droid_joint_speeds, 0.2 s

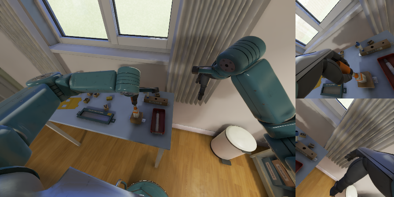R joints 73 19 -45 105 33 -108 50, 565 -107 247, 0 0 -100, 100 0 0, 96, tips 15 -12 123, 21 106 124, 4 106 125. L joints 83 40 -75 128 46 -115 105, 467 183 180, 0 0 -100, -85 -52 0, 20, tips 14 -28 124, 24 -63 125, 7 -63 125. Torso joints 254. Base. Camera 166 23 548, 66 20 -73, 29 -96 0

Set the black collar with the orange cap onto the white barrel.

[0.01, 0.00, 0.01, 0.01, 0.01, -0.02, 0.00, 0.00, 0.000, 0.000, 0.000, 0.000, 0.000, 0.000, 0.000, 0.000, 0.000, 0.58, -0.17, -0.73, -0.23, 0.48, -0.02, 1.09, 0.95, 0.000, 0.000, 0.000, 0.000, 0.000, 0.000, 0.000, 0.000, 0.000, -0.005, 0.000, 0.000, 0.00]
